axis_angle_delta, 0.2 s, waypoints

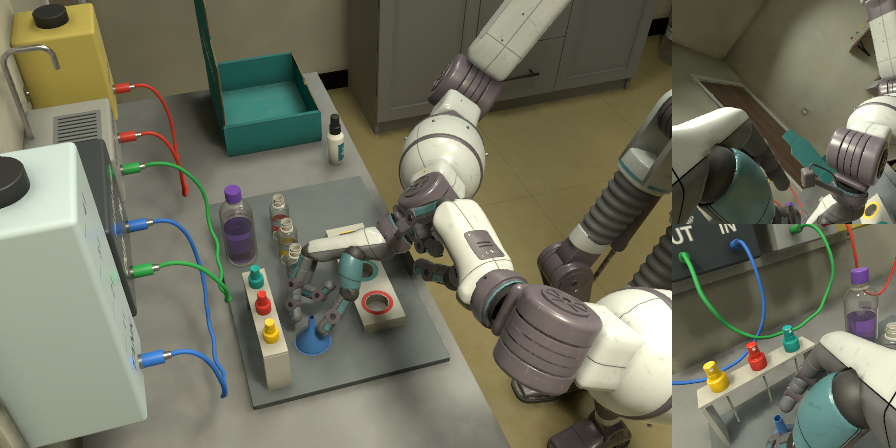R 737 160 61, 52 49 -70, 70 -72 2, 14, tips 21 34 154, 23 82 155, 8 55 93. L 610 262 264, 25 -65 -72, 4 75 -66, 9, tips 22 -37 153, 23 -79 154, 9 -54 93. Base. Camera 890 853 901, -20 -71 -67, -96 29 -2

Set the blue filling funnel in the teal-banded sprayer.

right position: 0.1 0.0 0.1; rotation: 0.84 -0.38 0.38 0.2; gripper: 0.7; thumb: 0.0 0.6 -0.1; index: 0.0 -0.3 0.0; middle: 0.0 0.0 0.0
left gripper: 0.9; thumb: 0.0 0.1 0.0; index: 0.0 -0.1 0.0; middle: 0.0 0.0 0.0
base: 0.0 0.0 0.0
